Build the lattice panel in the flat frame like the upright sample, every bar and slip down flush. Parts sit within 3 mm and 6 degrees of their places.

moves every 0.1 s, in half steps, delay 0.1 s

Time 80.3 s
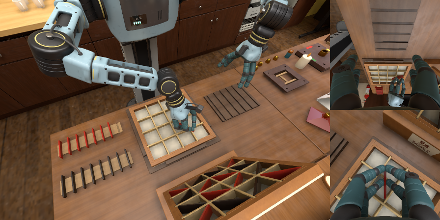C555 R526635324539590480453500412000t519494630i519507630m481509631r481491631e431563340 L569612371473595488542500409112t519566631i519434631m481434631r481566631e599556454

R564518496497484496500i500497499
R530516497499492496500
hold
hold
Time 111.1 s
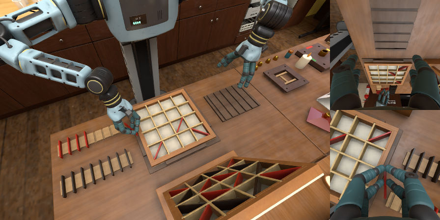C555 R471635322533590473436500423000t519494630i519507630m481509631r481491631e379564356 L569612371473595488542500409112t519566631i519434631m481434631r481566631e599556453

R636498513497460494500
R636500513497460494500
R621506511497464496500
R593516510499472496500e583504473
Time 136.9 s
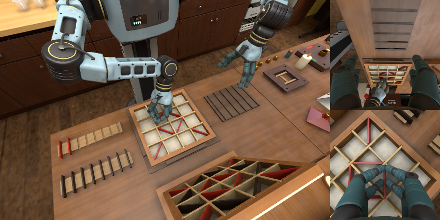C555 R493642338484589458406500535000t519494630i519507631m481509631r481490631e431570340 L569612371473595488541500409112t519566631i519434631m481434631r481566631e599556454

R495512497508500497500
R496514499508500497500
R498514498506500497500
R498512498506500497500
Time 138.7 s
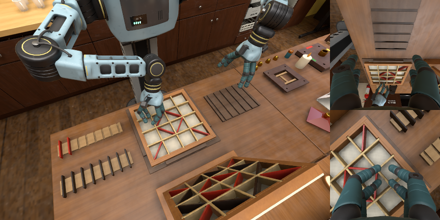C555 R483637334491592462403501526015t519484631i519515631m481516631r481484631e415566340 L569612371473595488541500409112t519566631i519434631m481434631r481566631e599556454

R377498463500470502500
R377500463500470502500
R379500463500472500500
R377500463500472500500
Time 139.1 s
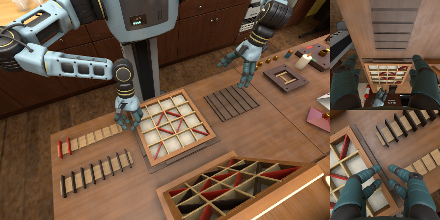C555 R462637327497592461400501508015t519484631i519515631m481516631r481484631e390564348 L569612371473595488541500409112t519566631i519434631m481434631r481566631e599556454

R377500463498472500500
R377500463498470502500
R376498461498470502500
R376498461500470502500
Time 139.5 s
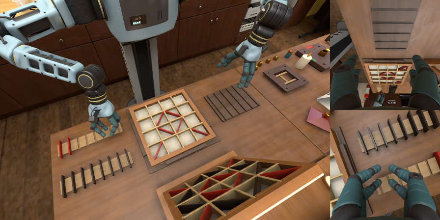C555 R444637321504592462400501493015t519484631i519515631m481516631r481484631e369565366 L569612371473595488541500409112t519566631i519434631m481434631r481566631e599556453

R376498461500470500500
R378500461498470500500e463510587
R378502461498470500500e473512573
R385508464498470502500
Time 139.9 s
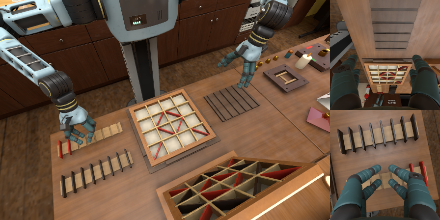C555 R420637313511592463404501473015t519484631i519515631m481516631r481484631e359566383 L569612371473595488541500409112t519566631i519434631m481434631r481566631e599556453

R409520474498476502500
R439530483498484502500
R468524493
R488512498
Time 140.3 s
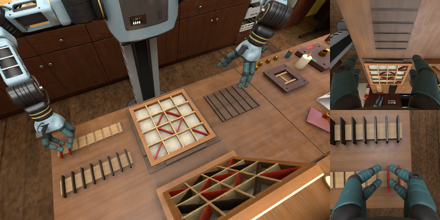C555 R404640308516592465409500459015t519484631i519515631m481516631r481484631e357567391 L569612371473595488541500409112t519566631i519434631m481434631r481566631e599556453

hold
R500500502
hold
hold
hold
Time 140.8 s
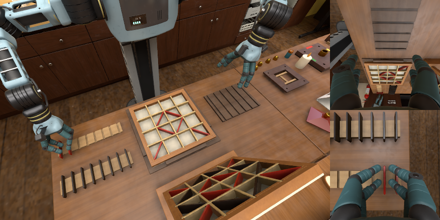C555 R402642308516592464409500459015t519484631i519515631m481516631r481484631e357567390 L569612371473595488541500409112t519566631i519434631m481434631r481566631e599556453

hold
hold
hold
hold
R503498504
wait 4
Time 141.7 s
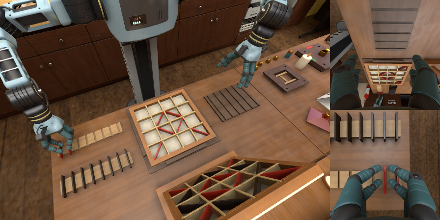C555 R403642308516592464409500459015t519484631i519515631m481516631r481484631e357567390 L569612371473595488541500409112t519566631i519434631m481434631r481566631e599556453

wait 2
R500512502
R500524502
R500530502
R500524502
R500514502
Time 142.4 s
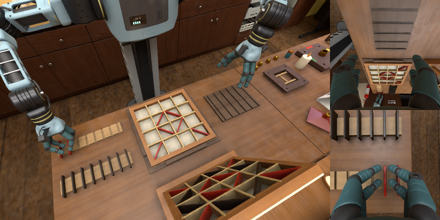C555 R403645308516592465409500459015t519484631i519515631m481516631r481484631e357567389 L569612371473595488541500409112t519566631i519434631m481434631r481566631e599556453

hold
hold
hold
Rt500505500i500495500m500495500r500505500
hold
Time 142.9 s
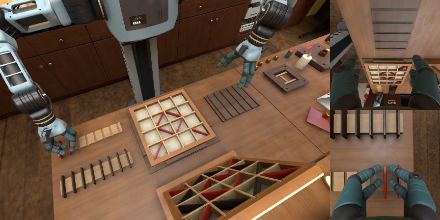C555 R403647308516592464409500459015t519484631i519515631m481516631r481484631e358567388 L569612371473595488541500409112t519566631i519434631m481434631r481566631e599556453

Rt500505500i500495500
Rt500505500i500495500m500495500r500505500
Rt500505500i500495500m500495500r500505500
Rt500505500i500495500m500495500
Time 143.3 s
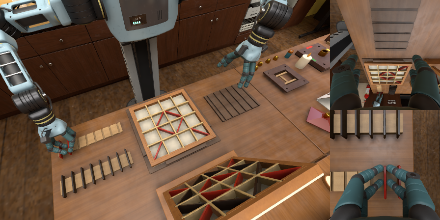C555 R403647308516592464409500459004t519490631i519510631m481511631r481489631e358567388 L569612371473595488541500409112t519566631i519434631m481434631r481566631e599556453

R500496502t500503499i500495498m500495498r500504498
R500482502t500510494i500483491m500482491r500517491
R502464502t500513492i500479487m500478487r500522487
R513444508500502498500t500506496i500489494m500488494r500512494
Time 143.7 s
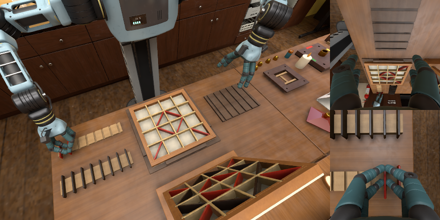C555 R403646308516592465409500459000t519494631i519506631m481509631r481491631e358567389 L569612371473595488541500409112t519566631i519434631m481434631r481566631e599556453

R531436517500504498500t500499500i500499499m500497499r500503499
R562448533500512498500e499506506
R593466548498518500500i500499499m500496498
R615484559498522500500r500504498
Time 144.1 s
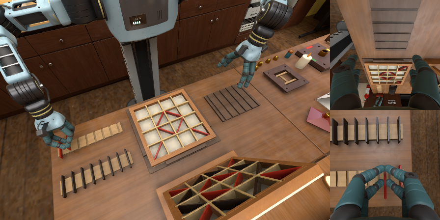C555 R407637310516592464408500461000t519493630i519506630m481509631r481491631e357567391 L569612371473595488541500409112t519566631i519434631m481434631r481566631e599556453

R622494564498524500500
R624498565498524498500
R624498565498526498500
R624498565498526498500
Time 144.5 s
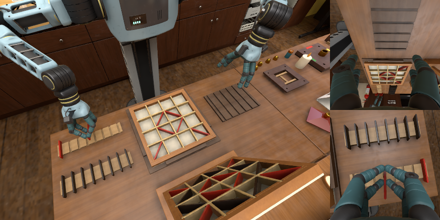C555 R427635320510592461403499474000t519493630i519507630m481509631r481491631e360566383 L569612371473595488541500409112t519566631i519434631m481434631r481566631e599556453

R622500566498526498500
R624500565498524498500e607488368
R624500565498524498500t500502499i500497499e631490372
R623498563498524498500e653490382
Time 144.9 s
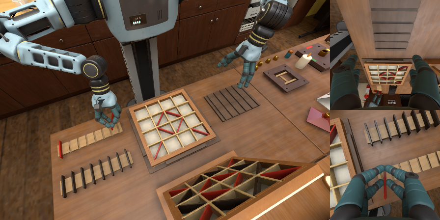C555 R448635331504591458401499489000t519493630i519507630m481509631r481491631e373565362 L569612371473595488541500409112t519566631i519434631m481434631r481566631e599556453

R622498566498526498500
R624498565498526498500t500502500
R624500565498524498500
R624500565498524498500
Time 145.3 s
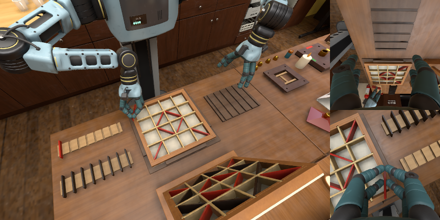C555 R469635341498590456400499504000t519493630i519507630m481509631r481491631e400564344 L569612371473595488541500409112t519566631i519434631m481434631r481566631e599556453

R622500566498524498500
R622498568498524498500
R622498568498524498500e658518524
R622500568498524498500e660500541
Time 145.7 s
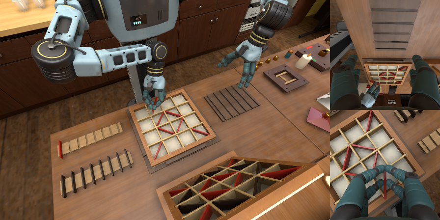C555 R490635352491589456402500519000t519493631i519507630m481509631r481491631e430569340 L569612371473595488541500409112t519566631i519434631m481434631r481566631e599556453

R618502564498522498500e646494552
R595512552498518498500
R568518536500512498500
R535518519
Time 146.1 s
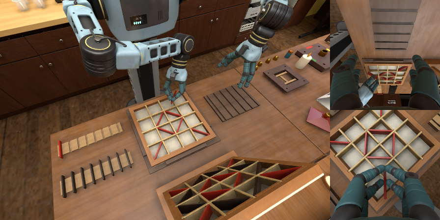C555 R511636363484588456405499532000t519493631i519507630m481509631r481491631e455570348 L569612372473595488541500409112t519566631i519434631m481434631r481566631e599556453

hold
hold
hold
hold
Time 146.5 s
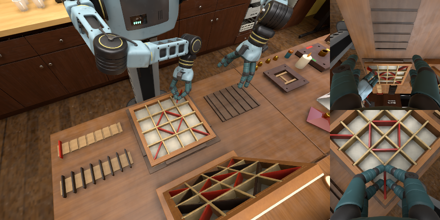C555 R515638365484589457406500535000t519493631i519507630m481509631r481491631e460572351 L569612371473595488541500409112t519566631i519434631m481434631r481566631e599556453

hold
hold
R496498499
R494500499
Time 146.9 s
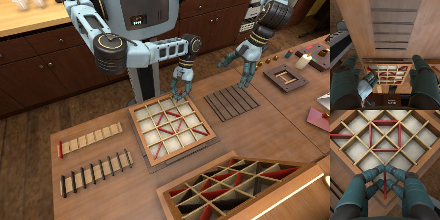C555 R515638365484589457406500535000t519493631i519507630m481509631r481491631e460572351 L569612371473595488542500409112t519566631i519434631m481434631r481566631e599556453

hold
hold
R498498500
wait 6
R498502500
R498506500
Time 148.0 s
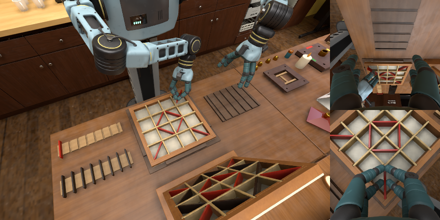C555 R515638365484589457406500535000t519493631i519507630m481509631r481491631e460571351 L569612371473595488541500409112t519566631i519434631m481434631r481566631e599556453

R498512500
R498514502
R498514502
R499510504
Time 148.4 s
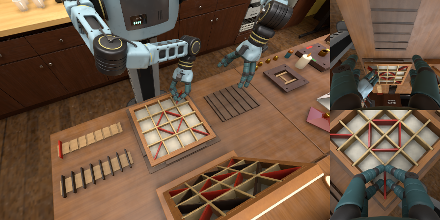C555 R515639364484589457406500535000t519493631i519507630m481509631r481491631e460572351 L569612371473595488541500409112t519566631i519434631m481434631r481566631e599556453

R499506506
R499506506502500500500
R497508505504500499500
R496512501506500499500
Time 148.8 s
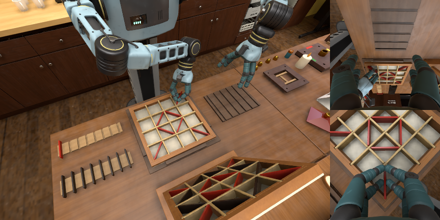C555 R515641365484589457406500535000t519493631i519507630m481509631r481491631e460573351 L569612371473595488541500409112t519566631i519434631m481434631r481566631e599556453

R496512499508500497500
R496512499508500497500
R498512498508500497500
R497512496506500497500
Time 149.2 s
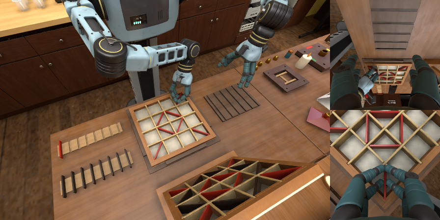C555 R515644365485591460406500535000t519493631i519507630m481509631r481491631e459574351 L569612371473595488541500409112t519566631i519434631m481434631r481566631e599556453

R497512496506500497500
hold
hold
hold
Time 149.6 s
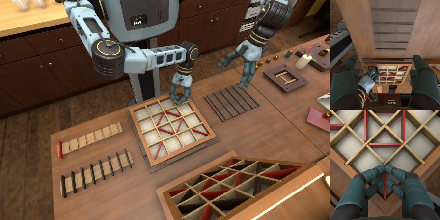C555 R515646365486592464406500535000t519493631i519507630m481509631r481491631e457575350 L569612371473595488541500409112t519566631i519434631m481434631r481566631e599556453

hold
R496496501t500500499i500499499m500497499r500503499
R496486501t500496500i500503500m500502500r500499500
R494472499t500492500i500508500m500505500r500495500
R481458493500496500500t500492501i500508501m500506500r500494500
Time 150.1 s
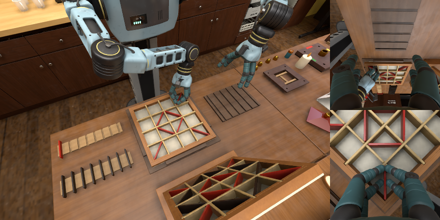C555 R515645365486592464406500535000t519492630i519507630m481510631r481490631e457575350 L569612371473595488541500409112t519566631i519434631m481434631r481566631e599556453

R461452482500492500500
R428462467500486500500
R401478451500482500500
R384492444500480502500
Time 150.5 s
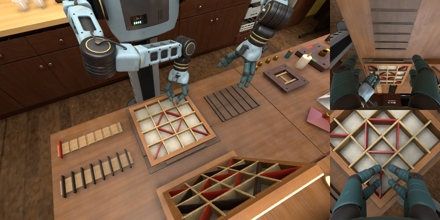C555 R511639363488592463405500532013t519485631i519514631m481515631r481485631e451571346 L569612372473595488541500409112t519566631i519434631m481434631r481566631e599556453

R377496441500480502500
R375498441500478502500
R377500441500478502500
R377500441500478502500
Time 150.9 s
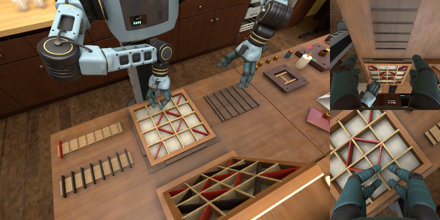C555 R493637353492592462402500521014t519485631i519515631m481516631r481484631e428566340 L569612371473595488541500409112t519566631i519434631m481434631r481566631e599556454

R377500441498478500500
R377500441498478500500
R377500443500478500500
R377500441500478502500
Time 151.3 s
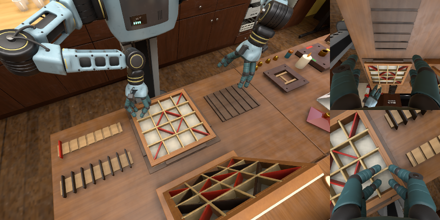C555 R469637341498592461400500505014t519485631i519515631m481516631r481484631e400564344 L569612371473595488541500409112t519566631i519434631m481434631r481566631e599556454

R377500441500478502500
R377500441498478500500
R377498441498478500500
R377498443498478500500
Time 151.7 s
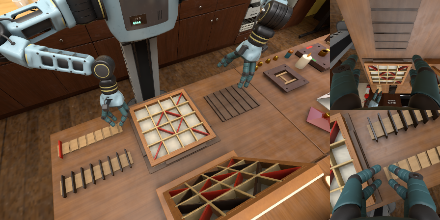C555 R449637331503592462400500492014t519485631i519515631m481516631r481484631e374564360 L569612371473595488541500409112t519566631i519434631m481434631r481566631e599556453

R379498440498478500500
R379500440498478502500e451518601
R379500440498478502500
R379498440498478500500
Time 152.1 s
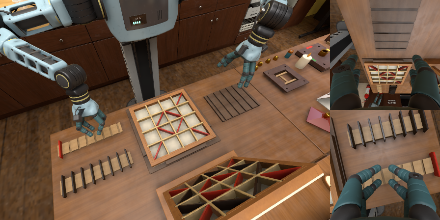C555 R428637321509592462402501479014t519485631i519515631m481516631r481484631e360567381 L569612371473595488541500409112t519566631i519434631m481434631r481566631e599556453

R379500442500478500500
R379502440498478500500
R384506444498478500500e497506517
R408518456498484502500
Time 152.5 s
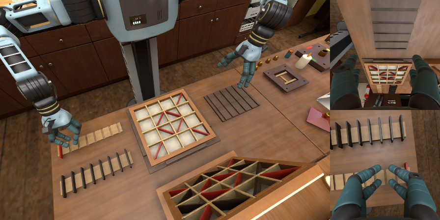C555 R410637312513592464405501468014t519485631i519515631m481516631r481484631e357568391 L569612371473595488541500409112t519566631i519434631m481434631r481566631e599556453

R439528471498490502500
R470524489498494502500
R489514496
hold
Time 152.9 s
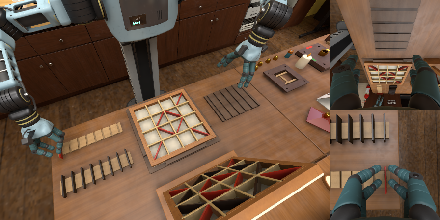C555 R395641304516592465409500459014t519485631i519515631m481516631r481484631e357569391 L569612371473595488542500409112t519566631i519434631m481434631r481566631e599556453

hold
hold
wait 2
R503498504
R505496505
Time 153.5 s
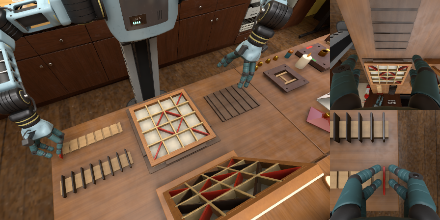C555 R394642304516592464409500458014t519485631i519515631m481516631r481484631e357569391 L569612371473595488541500409112t519566631i519434631m481434631r481566631e599556453

hold
R503498504
hold
hold
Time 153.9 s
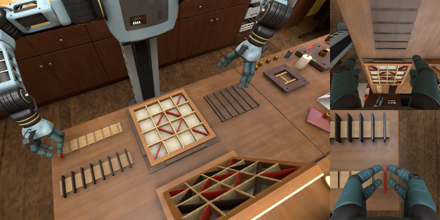C555 R395642304516592464409500458014t519485631i519515631m481516631r481484631e357569391 L569612371473595488541500409112t519566631i519434631m481434631r481566631e599556453

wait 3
R500512502
R498524502
R498530502
R498524502
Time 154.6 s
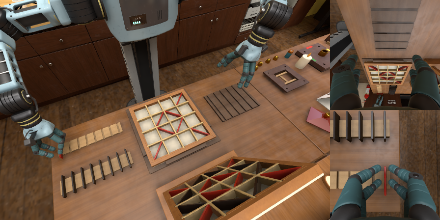C555 R395643304516592464409500458014t519485631i519515631m481516631r481484631e357569390 L569612371473595488541500409112t519566631i519434631m481434631r481566631e599556453

hold
R500504502
hold
hold
